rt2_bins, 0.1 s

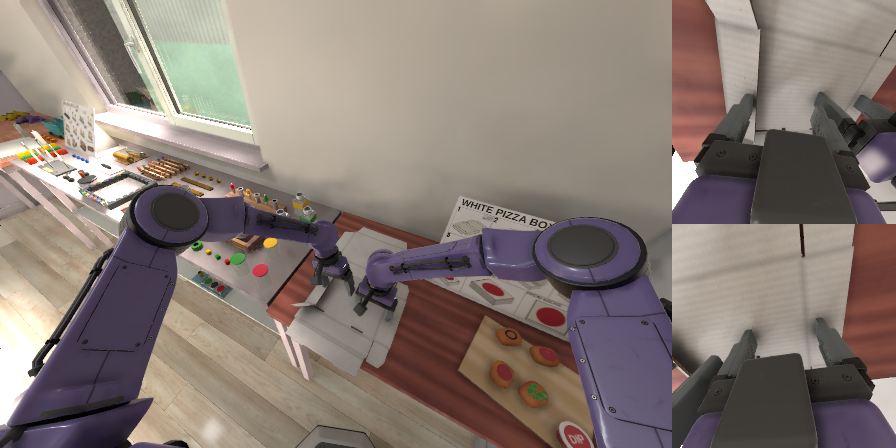R 471 -66 15, 1 0 -100, -38 -93 0, 86. L 516 50 46, -9 -23 -97, -37 -90 25, 84. Base. Camera 126 9 667, 74 9 -67, 12 -99 0

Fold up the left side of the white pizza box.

0 128 128 128 128 128 128 24 128 128 128 128 128 128 25 128 128 128
